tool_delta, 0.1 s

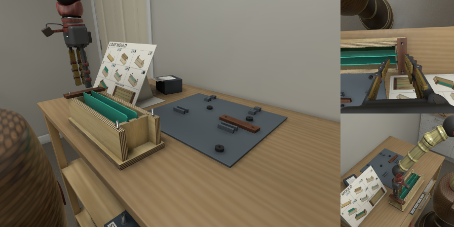R -314 167 689, 0 100 0, -69 0 72, 48. Base. Camera 325, -1 40 92, 100 1 0

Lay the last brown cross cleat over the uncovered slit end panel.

R501495498499500500500 B499457500
